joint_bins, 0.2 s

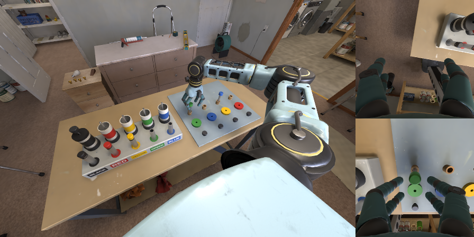R joints 78 75 -85 101 86 -84 126, 454 -388 114, 0 0 -100, -17 -99 0, 46, tips 18 -30 131, 19 32 132, -19 31 131, -19 -31 131. L joints -16 130 20 98 -52 85 -71, 442 361 323, 0 0 -100, 0 -100 0, 112, tips 19 66 131, 19 -66 131, -19 -66 131, -19 66 131. Torso joints 718. Base. Head -35 52. Camera 114 -44 591, 50 -36 -79, -58 -81 0

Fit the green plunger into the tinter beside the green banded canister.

125 128 127 127 127 131 128 54 128 135 128 128 121 128 128 122 128 128 134 128 128 128 128 128 128 128 128 255 128 128 128 128 128 128 128 128 128 128 128 128 128 128 128 128 128 128
